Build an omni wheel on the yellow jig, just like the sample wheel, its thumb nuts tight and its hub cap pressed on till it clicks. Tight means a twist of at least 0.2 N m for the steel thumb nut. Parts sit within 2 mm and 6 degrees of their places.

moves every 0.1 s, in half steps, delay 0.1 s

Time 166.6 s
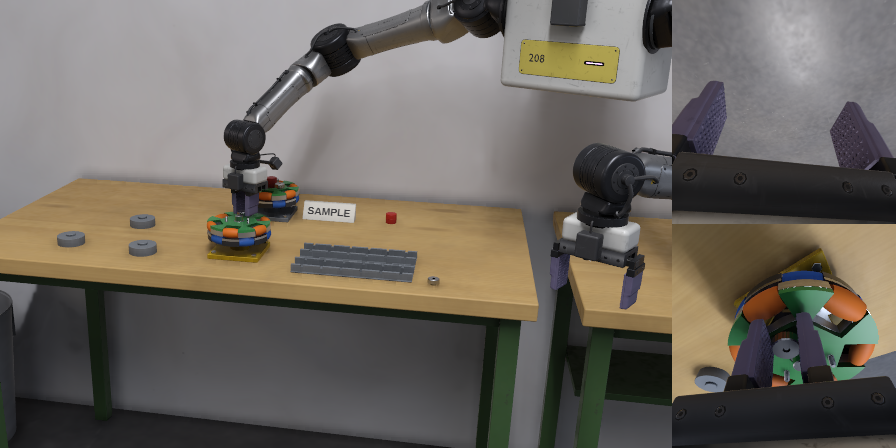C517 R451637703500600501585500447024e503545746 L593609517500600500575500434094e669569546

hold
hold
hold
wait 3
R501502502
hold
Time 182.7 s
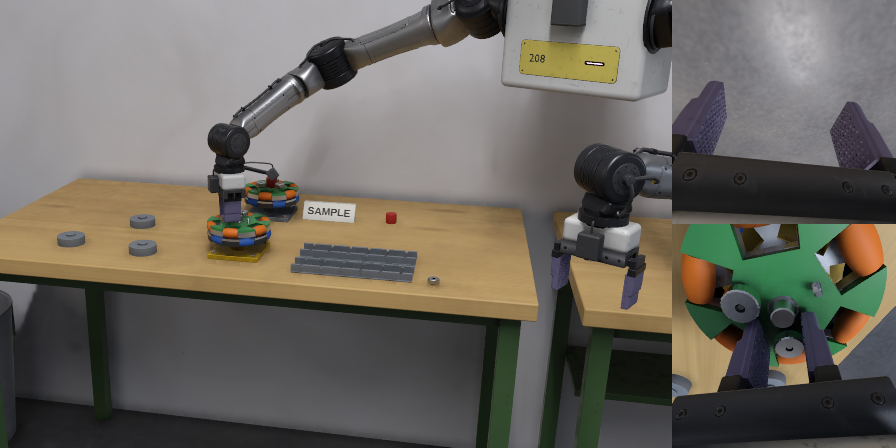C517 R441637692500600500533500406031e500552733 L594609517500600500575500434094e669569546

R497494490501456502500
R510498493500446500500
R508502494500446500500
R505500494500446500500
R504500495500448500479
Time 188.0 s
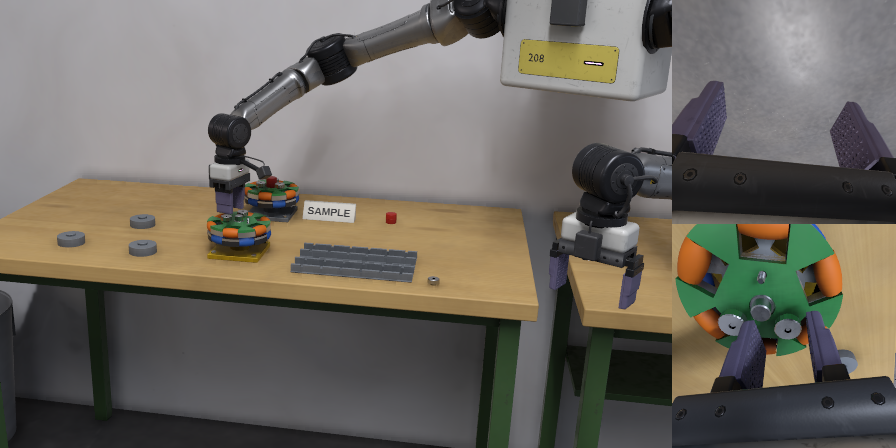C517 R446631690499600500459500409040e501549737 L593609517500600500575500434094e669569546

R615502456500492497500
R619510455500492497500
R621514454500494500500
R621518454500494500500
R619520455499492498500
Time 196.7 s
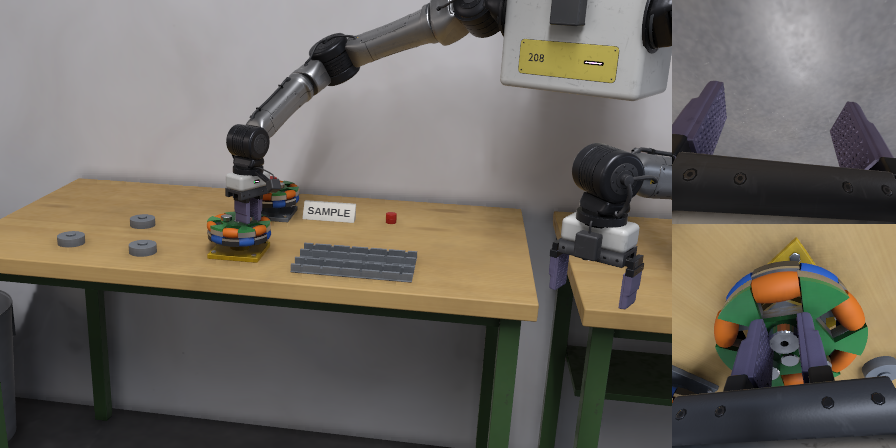C517 R455637688500600500435500424029e503550740 L593609517500600500575500434094e669568546

R470500533
R461500524
R476500498
R509500468
R538500457
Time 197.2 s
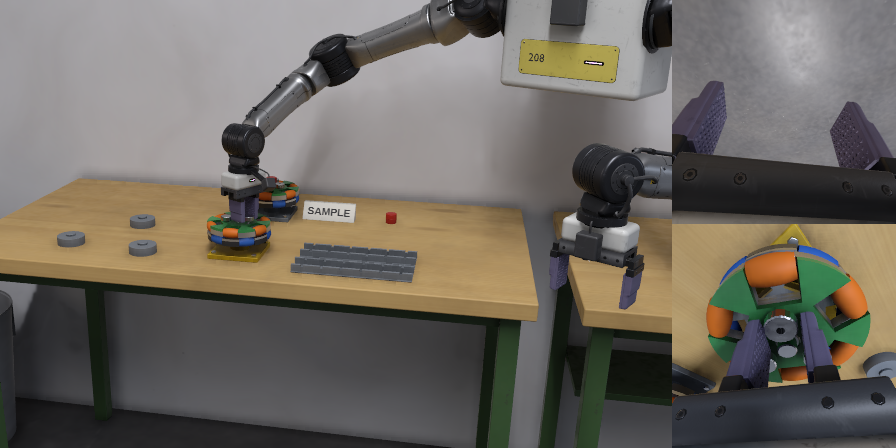C517 R451637690500600500435500424031e502551739 L593609517500600500575500434094e669568546

R540500473
R522500503
R490498533
R461498542
R459500528
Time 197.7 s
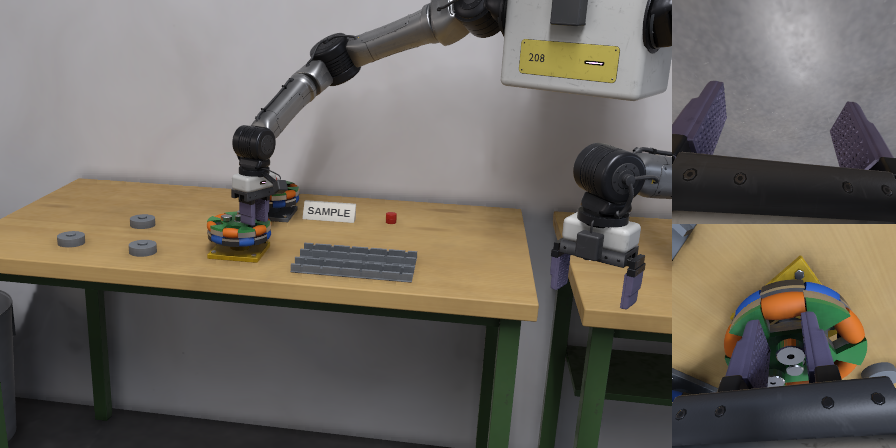C517 R456637687500600499435499424031e503550741 L593608517500600500575500434094e669568546

R476500498
R510500467
R538500457
R540500473
R524500502
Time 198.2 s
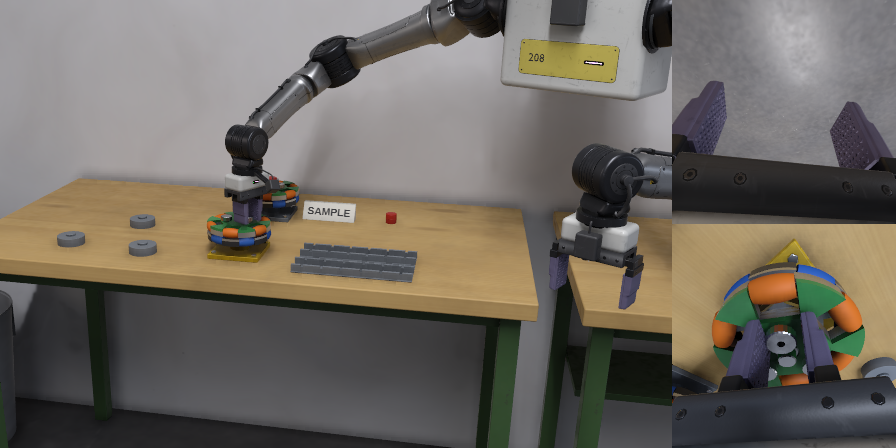C517 R455637687500600501435501424031e503551739 L593609518500600500575500434094e669568546

R490500533
R461500544
R459500526
R476500495
R510500467e495502486
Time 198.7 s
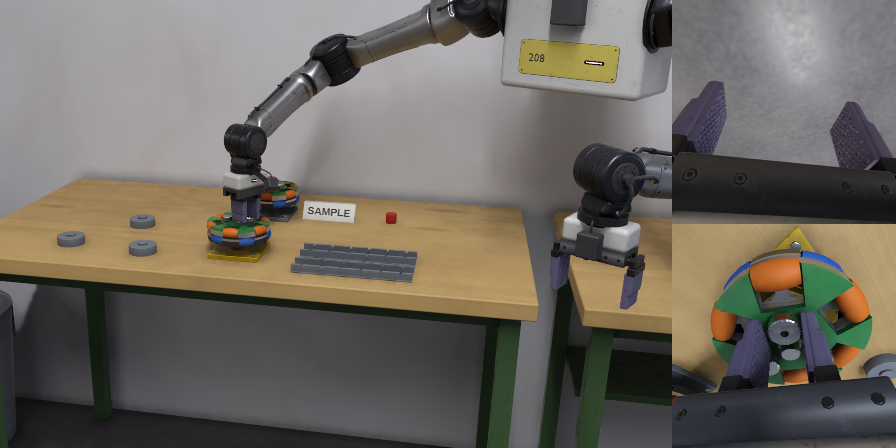C517 R451637691500600500435500424030e503550740 L593609517500600500575500434094e669568546

R539500456
R540498473
R524498502
R490500533
R461500542
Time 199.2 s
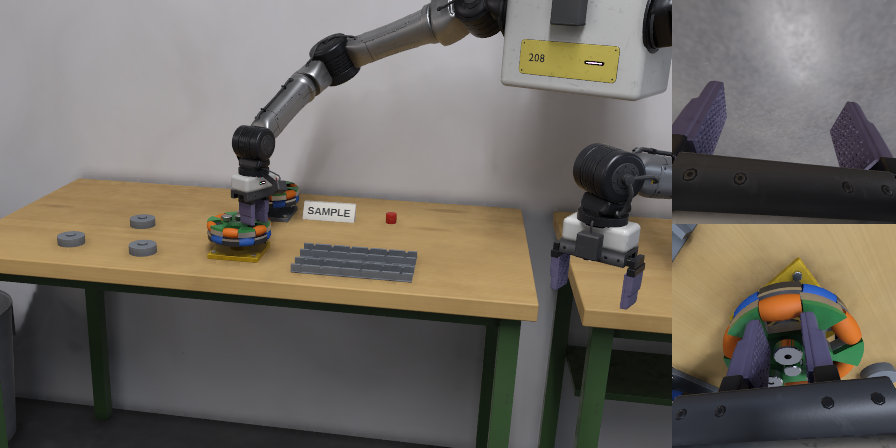C517 R458637686500600500435500424030e503549741 L593608517500600500575500434094e669568546

R459500526
R476500495
R510500467
R539500456
R540500473
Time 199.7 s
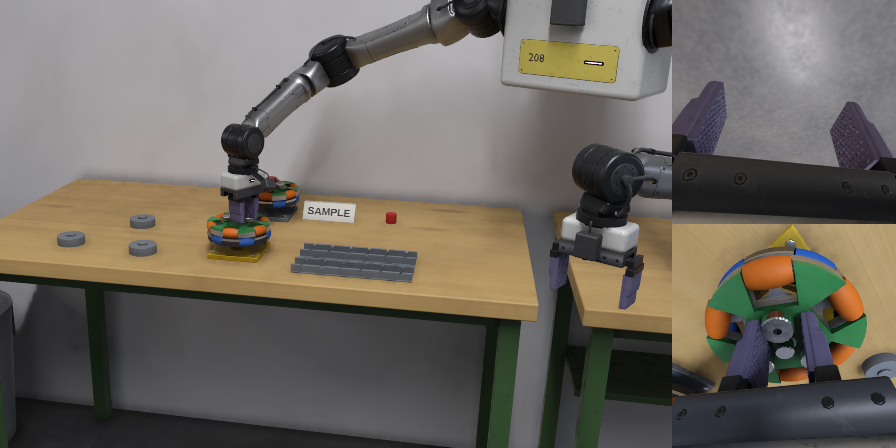C517 R452637689500600501435501424031e502551739 L593609518500600500575500434094e669568546

R524500502
R490500533
R462500543
R460500527
R476500498
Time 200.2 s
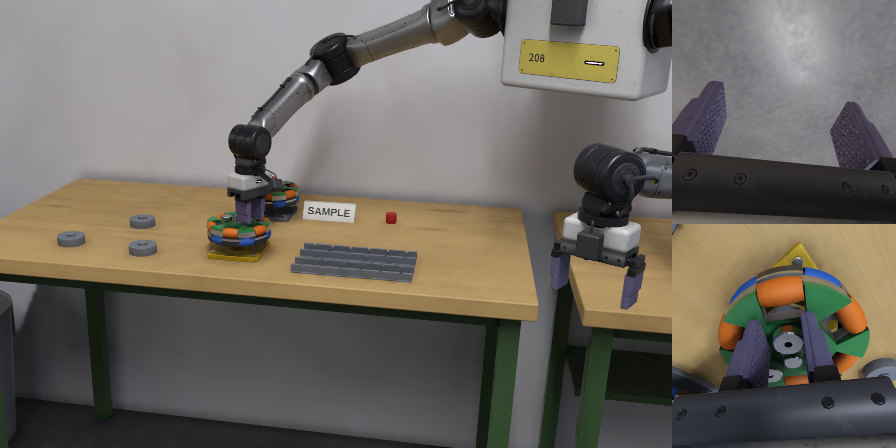C517 R454637690500600499435499424031e503550741 L593608517500600500575500434094e669568546

R509500466
R539500456
R541500474
R524500502
R490500533
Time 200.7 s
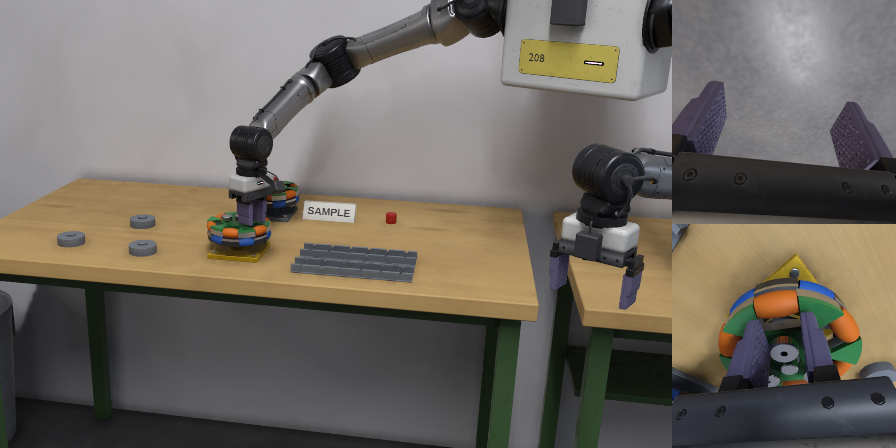C517 R457637685500600500435500424030e503551740 L593609517500600500575500434094e669568546

R460500543
R459500528
R476500495
R512500466e494502485
R539500456
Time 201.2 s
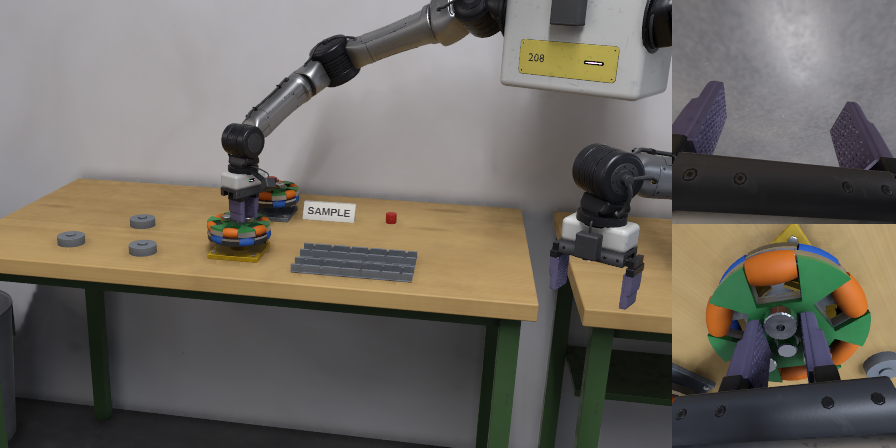C517 R451637690500600500435500424031e503551739 L593609518500600500575500434094e669568546

R540498473
R522498503
R490500533
R462500543
R459500526
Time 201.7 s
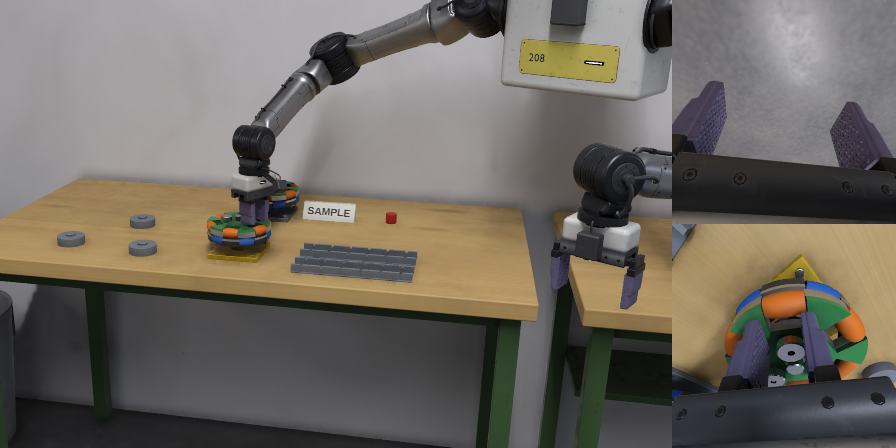C517 R456637687500600500435499424031e503549741 L593608517500600500575500434094e669568546

R475500496
R510500467
R539500456
R541500474
R524500505
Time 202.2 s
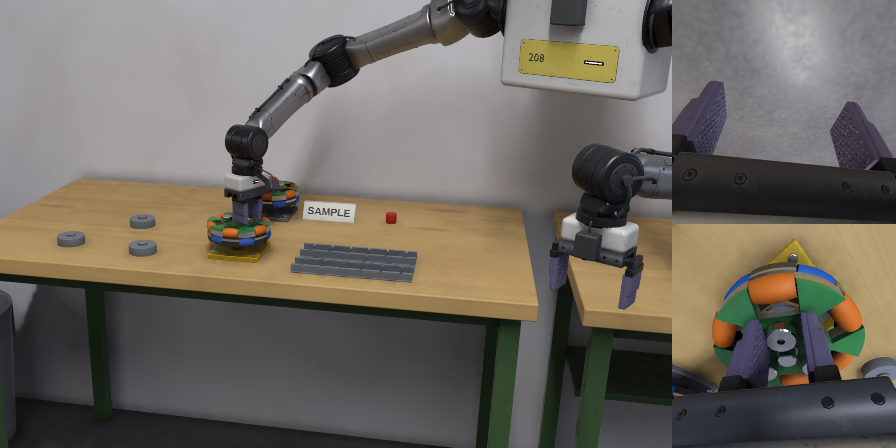C517 R455637687500600501435501424030e502551739 L593609518500600500575500434094e669568546

R490500533
R461500542
R459500526
R476500495
R510500467
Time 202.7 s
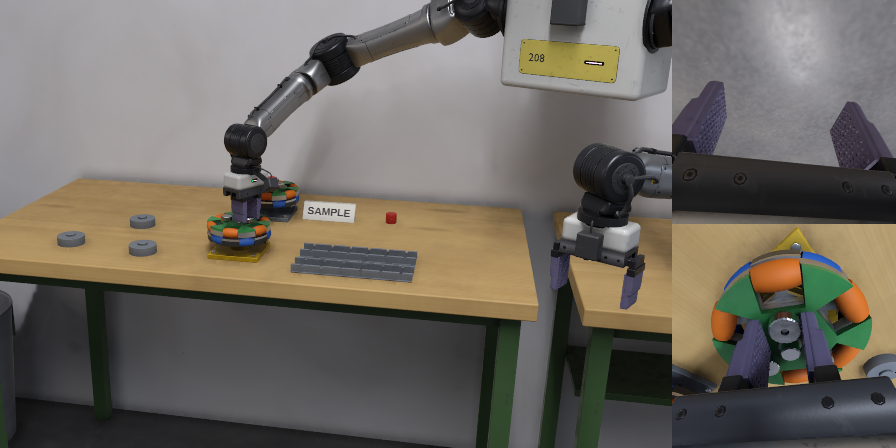C517 R452637691500600500435500424030e503550740 L593609517500600500575500434094e669568546

R538500457
R530500473
R509500498
R499498508
hold
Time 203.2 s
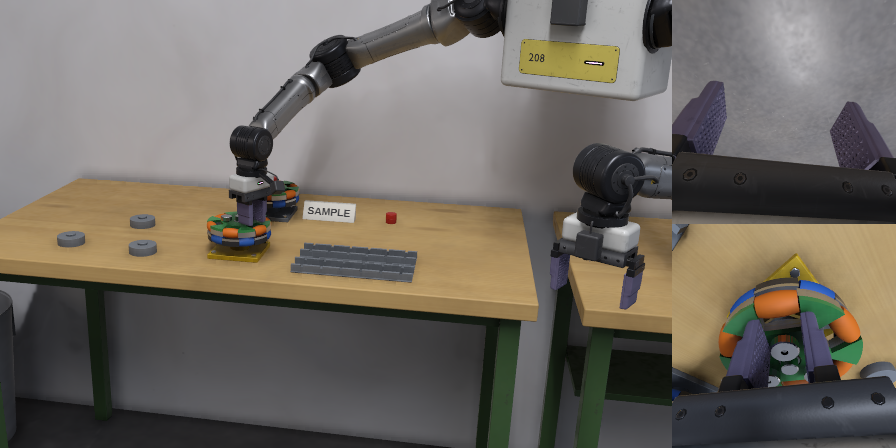C517 R456637686500600500435500424030e503551740 L593609517500600500575500434094e669568546

hold
hold
R510502500
R515504504
R491504522
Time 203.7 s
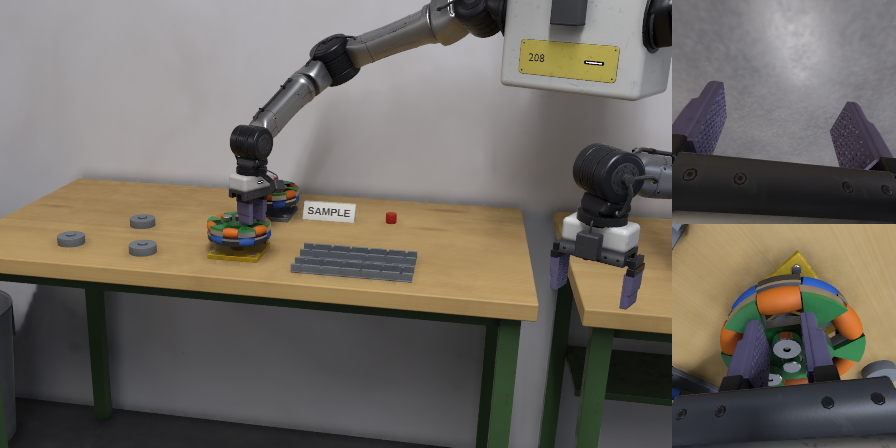C517 R456637687500600500435500424030e503550741 L593609517500600500575500434094e669568546

R468504537
R462502523
R476500498
R510500467
R539500458e498496497
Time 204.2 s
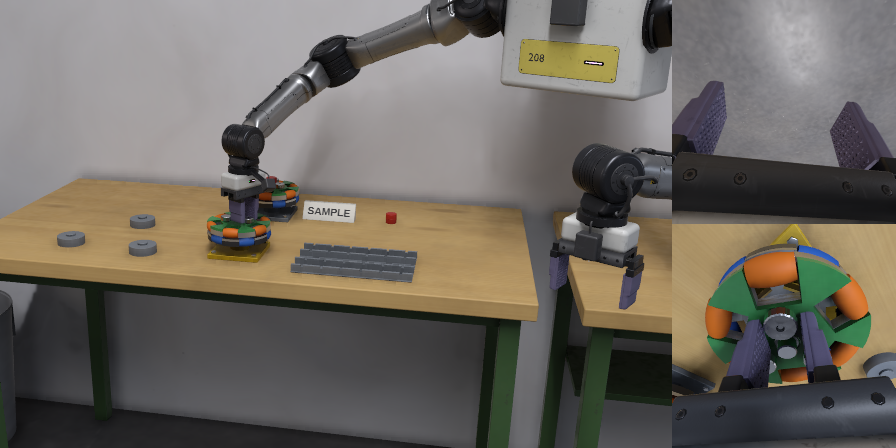C517 R451637690500600500435500424030e503551739 L593609518500600500575500434094e669568546

R540500473
R522500503
R491500534
R462500543
R459500528
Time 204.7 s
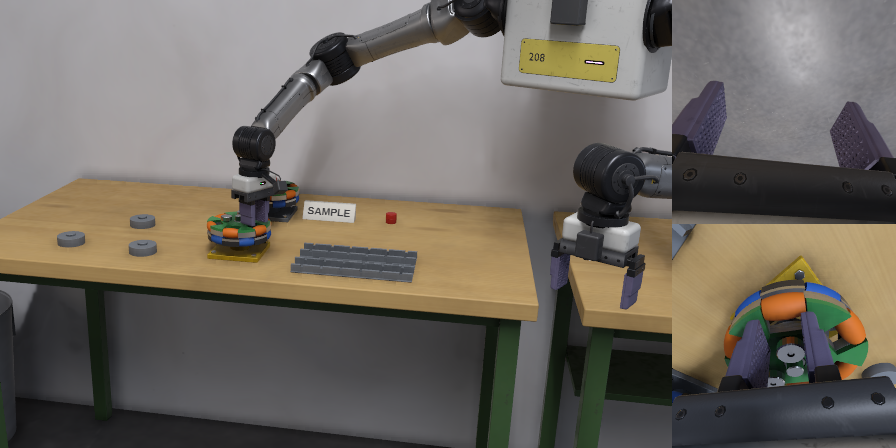C517 R456637687500600499435499424031e503549741 L593608517500600500575500434094e669568546

R474498499
R509498468
R538500457500498500500
R534502472497478500500
R516502498497456500500
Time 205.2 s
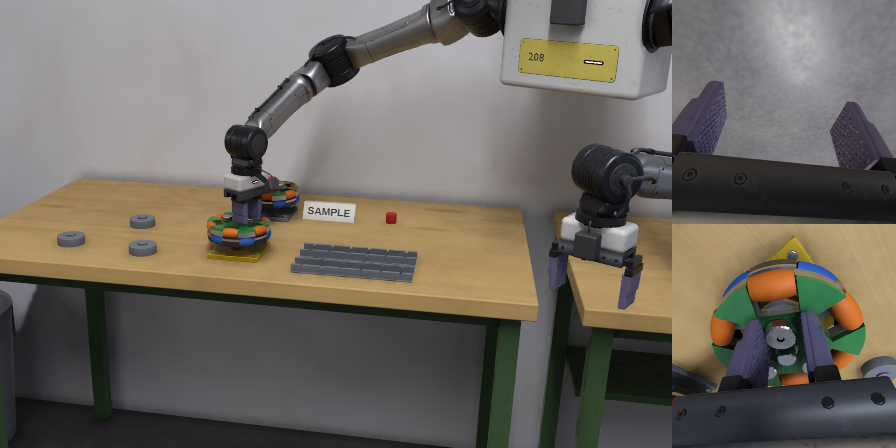C517 R454637687500600501435501424031e502551739 L593609518500600500575500434094e669568546

R504500509498446501500
R501500512500446500500
R502500509500446500500
R501500504500450500479
R501500502500468500500
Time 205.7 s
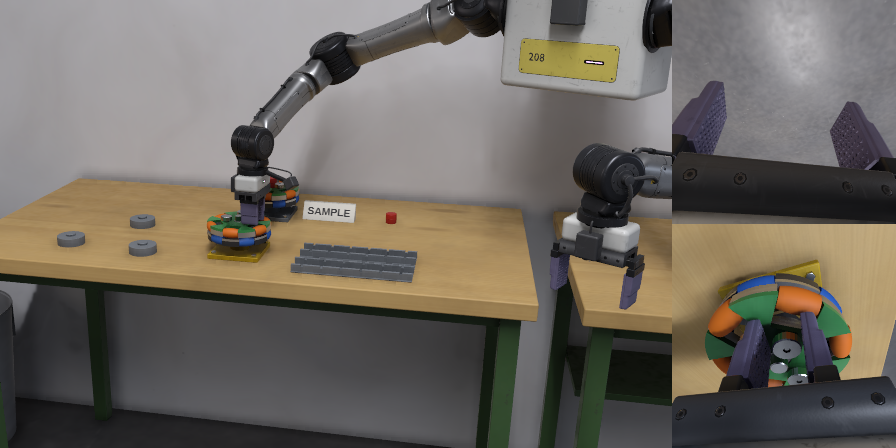C517 R456637688499600500478500403030e503549741 L593609517500600500575500434094e669568546

hold
hold
hold
hold
R499498498500514500500
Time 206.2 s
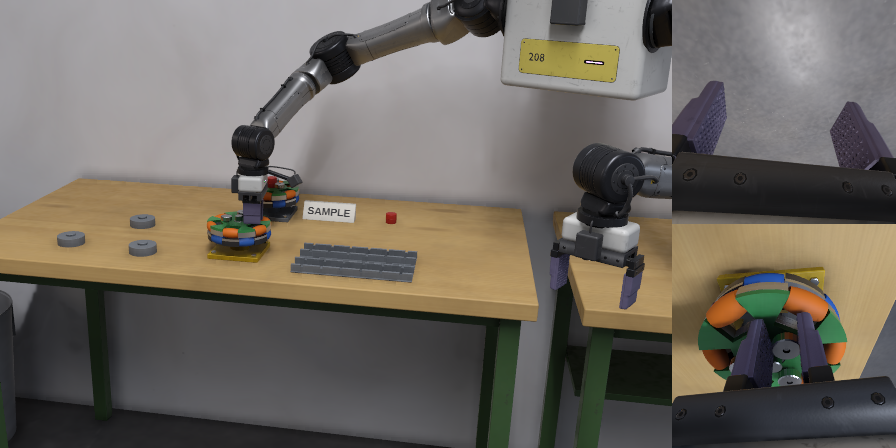C517 R456637688499600500492500400025e503549741 L593609517500600500575500434094e669568546

R500498497499530498500
R498498497500536500500
R498498497500534500500
R499498498500526500500
R499498498500516500500
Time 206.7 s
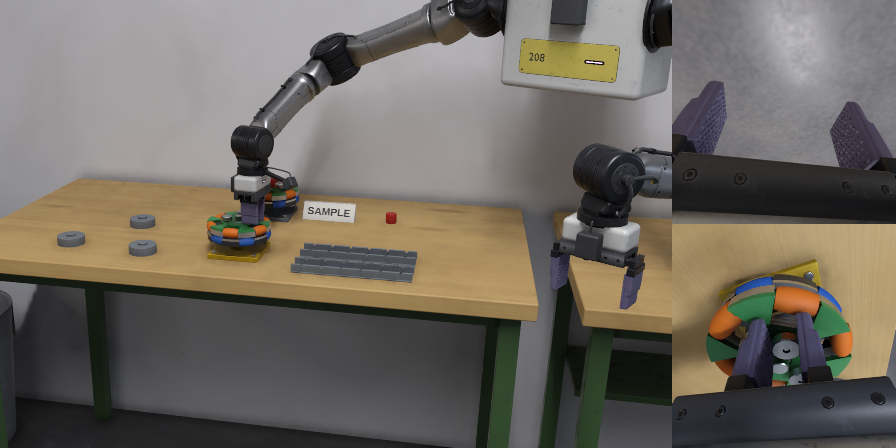C517 R456637688500600500466500406024e503550741 L593609517500600500575500434094e669568546

R499498498500512500500
R499498498500512500500
R499498498500512500500e496494498
R499498498500514500500
R500500500500500500500
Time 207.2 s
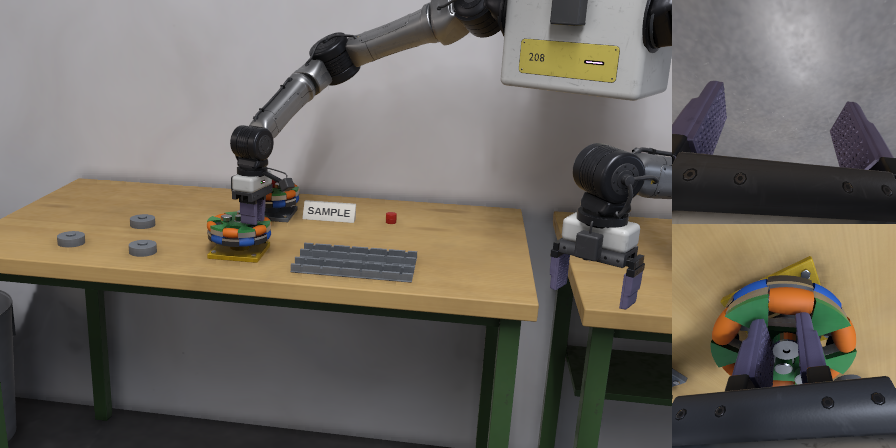C517 R456637687500600500456500410023e503549740 L593609517500600500575500434094e669568546

hold
hold
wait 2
R500500500500502500500
R497500500500514500500
R496498498500530500500
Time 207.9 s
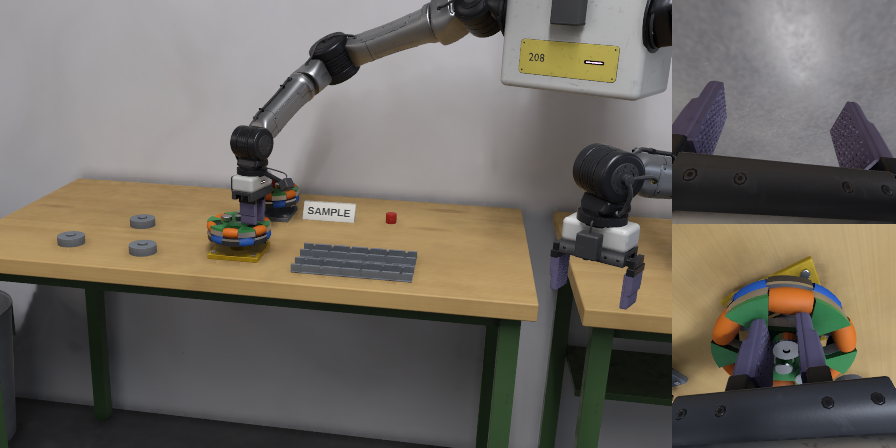C517 R456637687500600500457500410023e503549740 L593609517500600500575500434094e669568546

R496498498498538501500
R496498498498540501500
R496498498500540500500
R496498498501540502500
R496498498501542502500
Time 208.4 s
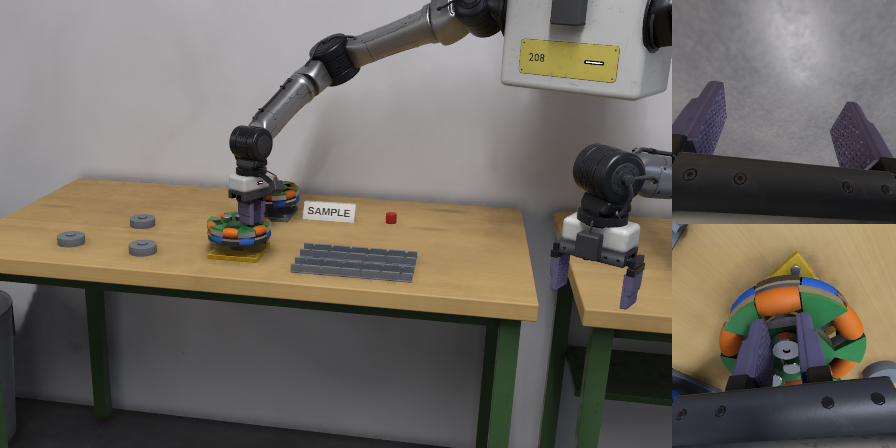C517 R456637687500600500432500427023e503550740 L593609517500600500575500434094e669568546

R494498499500542500500
R494498499500542500500
R496498498500540500500
R496498498500540500500
R496500498500540500500
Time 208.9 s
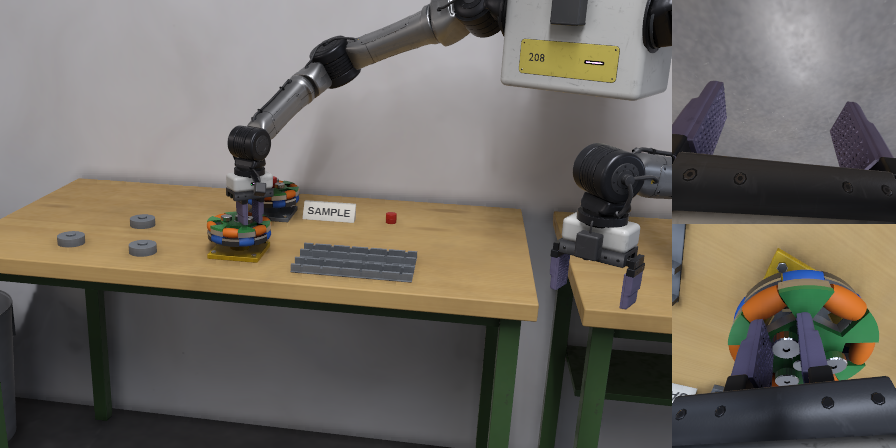C517 R455637686500600500410500456025e503551739 L593609517500600500575500434094e669568546

R496500498500540500500
R496500498498536501510
R496500498498524501507
hold
hold
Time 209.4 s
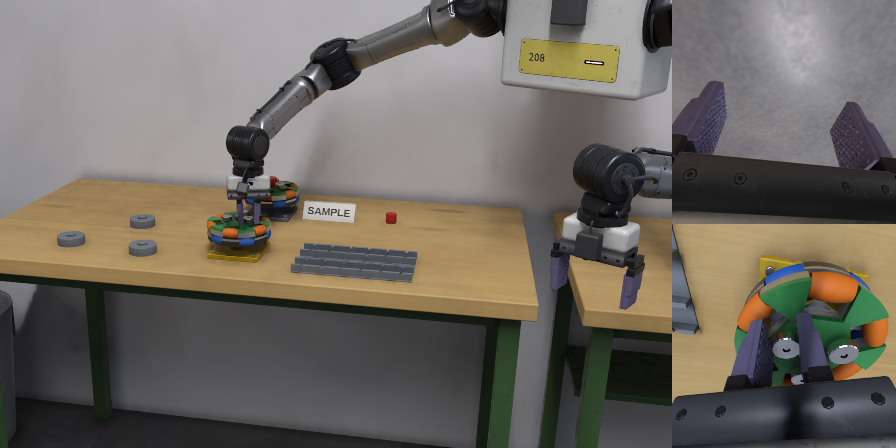C517 R454637686500600500401500486026e503552739 L593609517500600500575500434094e669568546

hold
hold
hold
hold
hold
hold
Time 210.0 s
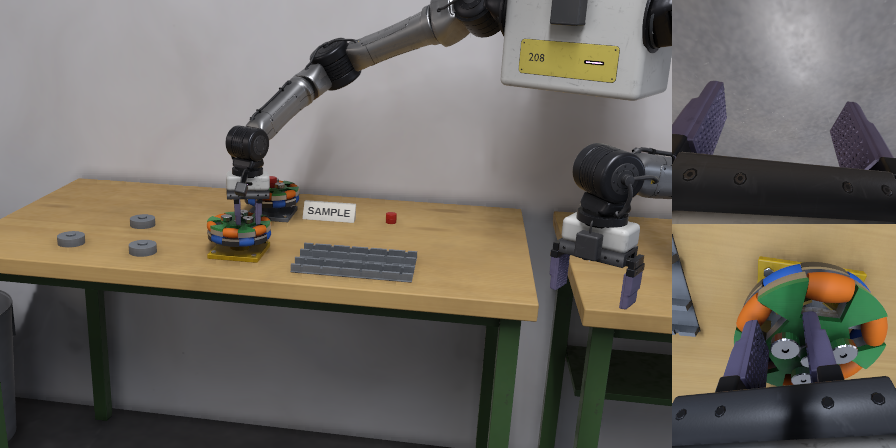C517 R454637686500600500401500487032e503552739 L593609517500600500575500434094e669568546

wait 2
R505480504500500500509
R512464509500496500500
R525466524500486500500
R544476535500472500500
R563488548500460500500
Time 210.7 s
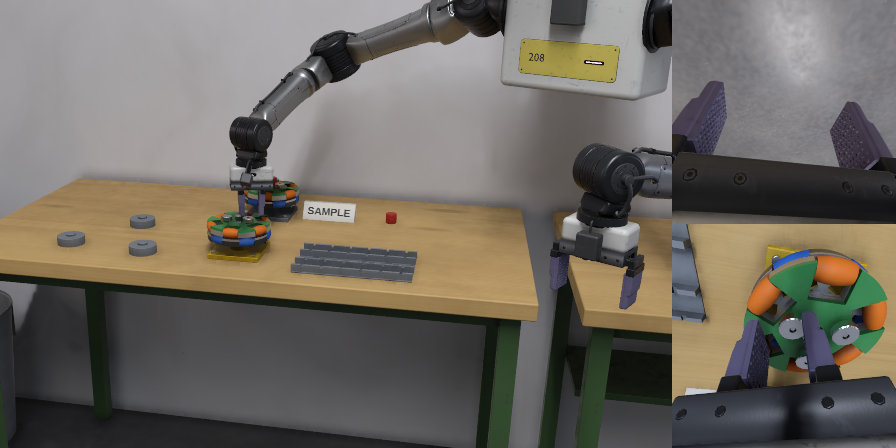C517 R457631688500600500402499482032e503547744 L593609517500600500575500434094e669568546

R576496558502450499500
R585502566502442499500
R589508571500438500500
R593512573499438498500
R594514575500436497500
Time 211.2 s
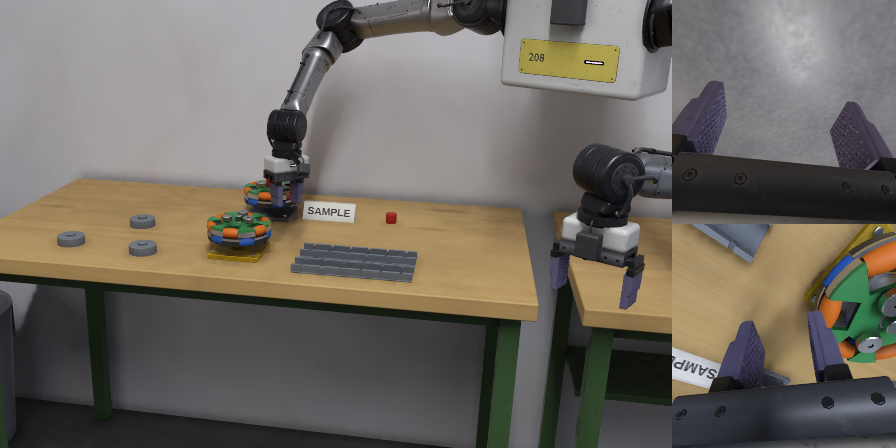C517 R477631704499600500421499438041e507529757 L593609517500600500575500434094e669568546

R593516573500436500500
R594516572500436500500
R594518572502438499500
R591518571502438499500
R591518571499438498500
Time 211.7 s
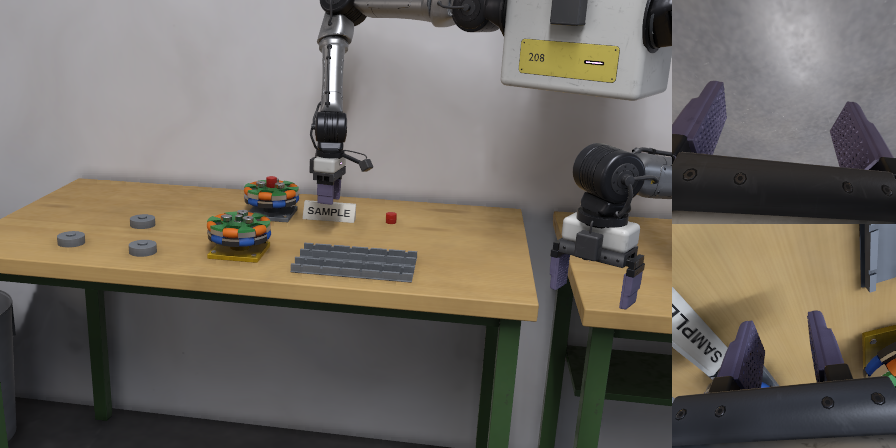C517 R503635725499600500471500404041e509516762 L593609517500600500575500434094e669568546

R591518571500438500500
R593518573500438500500
R593518570500438500500
R586514565502440499500
R577512559500446500500
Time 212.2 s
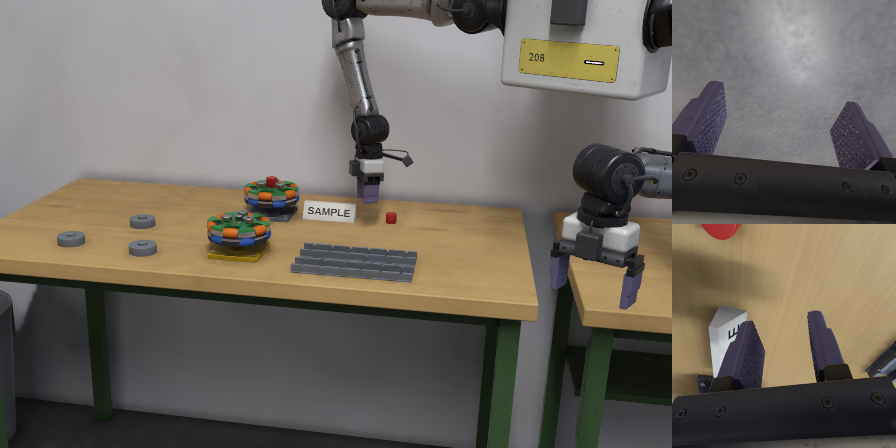C517 R528640744500600500529500404041e510516763 L593609517500600500575500434094e669568546

R562508549500456500500
R546506535500468500500
R524502519500482500500
hold
hold
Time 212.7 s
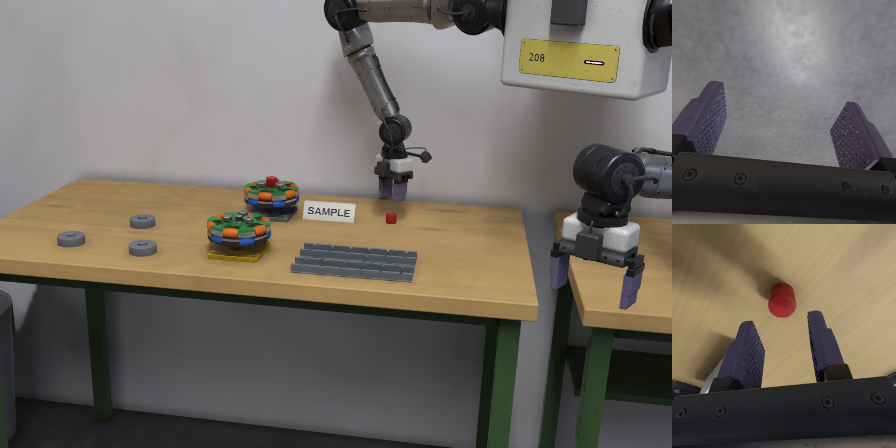C517 R543642756500600499561499421041e512520765 L593609517500600500575500434094e669568546

hold
R498522501
R498542501
R502546499
R499540498
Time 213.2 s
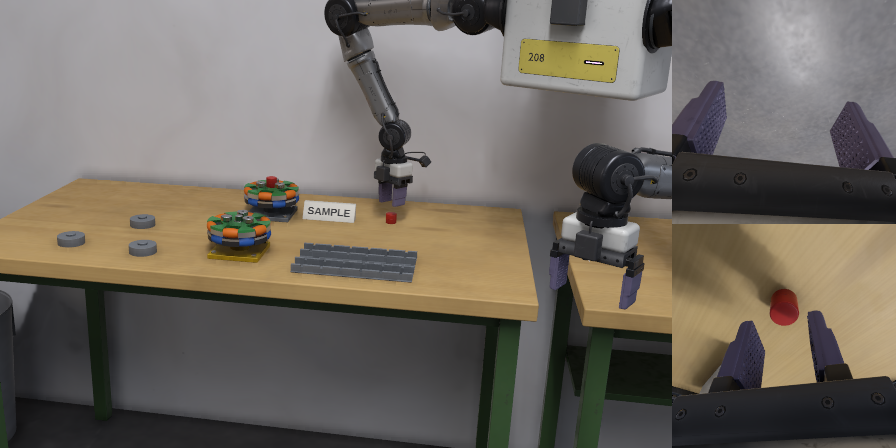C517 R543646756500600499562499421041e512525765 L593609517500600500575500434094e669568546

R497532500
R498524501
R500512500
hold
R500500500
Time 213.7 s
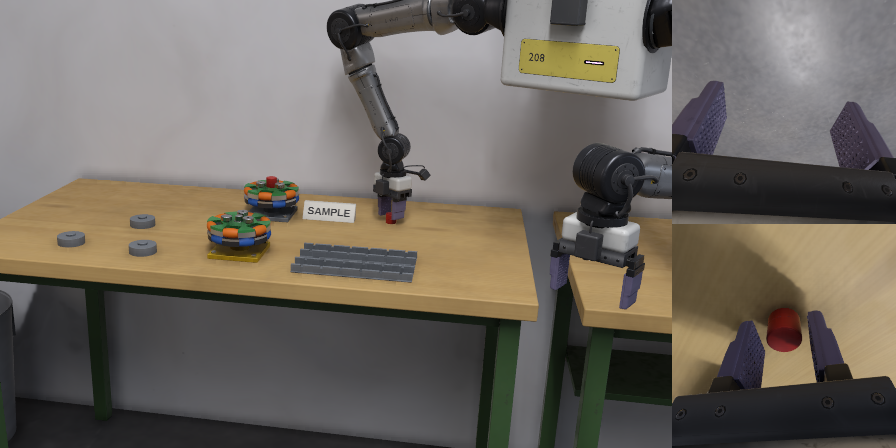C517 R543654756500600499562499421041e514532765 L593609517500600500575500434094e669568546

R500500500500502500469
hold
hold
hold
hold
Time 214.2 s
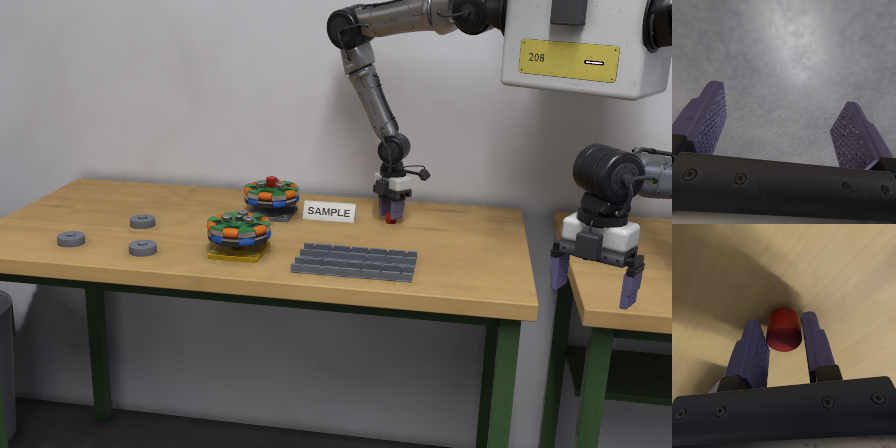C517 R543654756500600499561499421028e514532765 L593609517500600500575500434094e669568546

hold
hold
hold
R494484495
R482470489
R456460475
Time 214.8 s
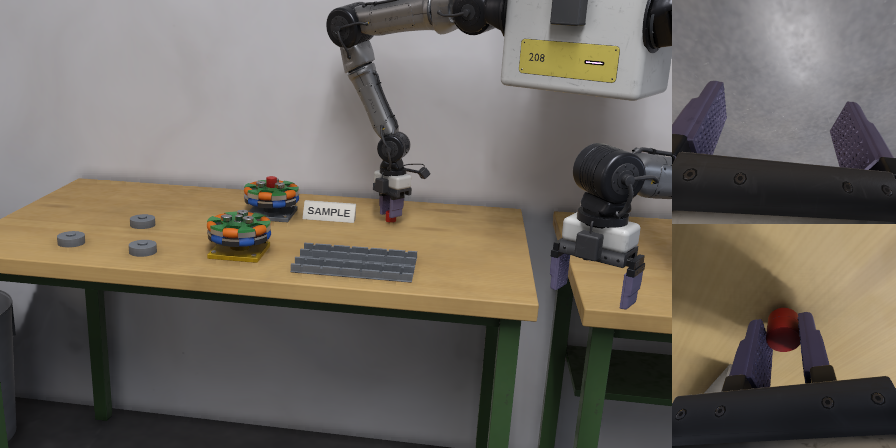C517 R542652755500600500561500421027e513531765 L593609517500600500575500434094e669568546

R437458460
R420458447
R410458440
R405460437
R402464436
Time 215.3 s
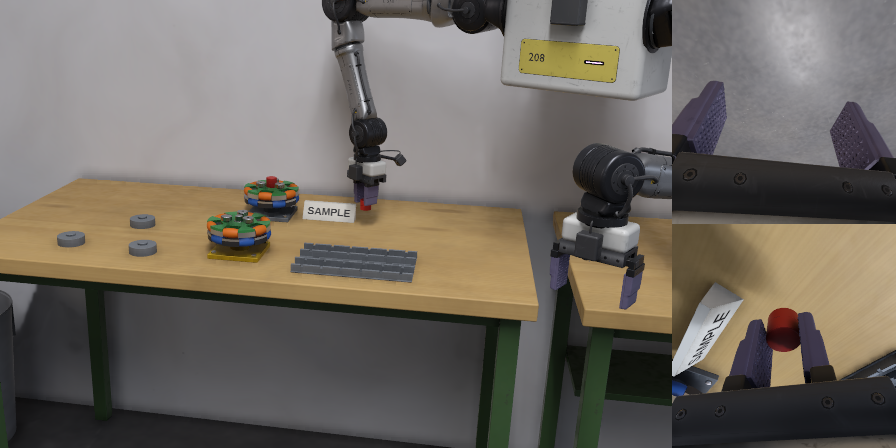C517 R522640742500600500561500421027e510517763 L593609517500600500575500434094e669568546

R403468438
R402472436
R402474436
R402476436
R402478436
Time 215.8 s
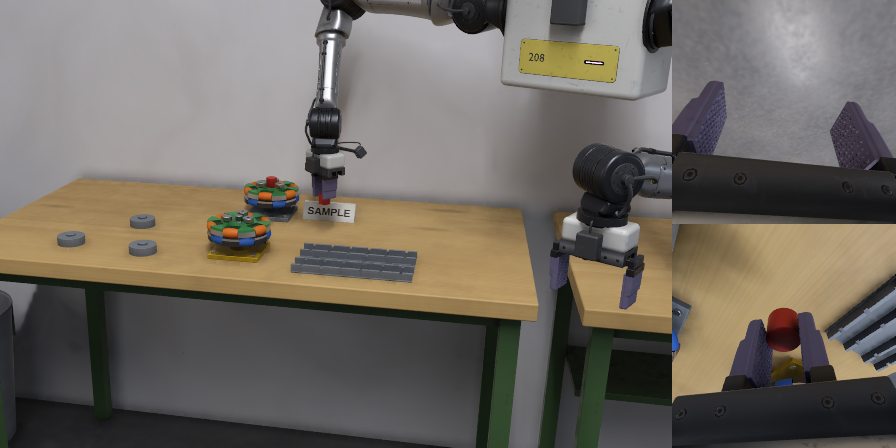C517 R495632725500600500561499421027e508513761 L593609517500600500575500434094e669568546

R401482435
R401486435501500502500
R401488435e492574479
R402494436
R402498436
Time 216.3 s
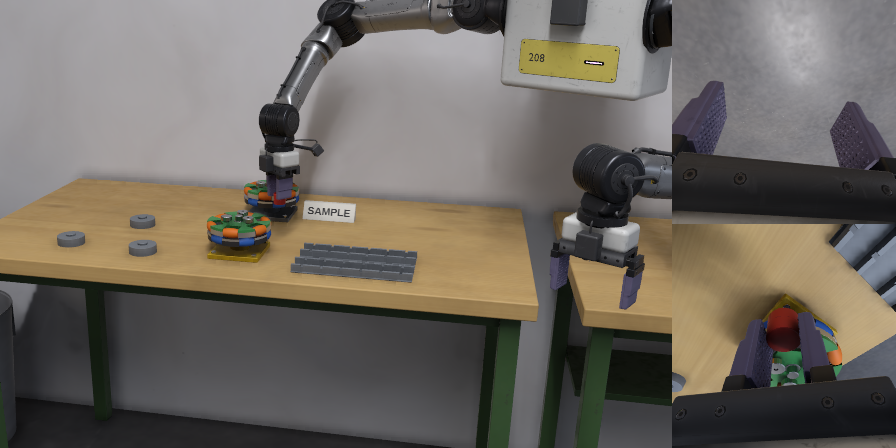C517 R468628707500600500561499421027e507528758 L593609517500600500575500434094e669568546

R420504447
R436508458
R453510470
R466508481
R481504492
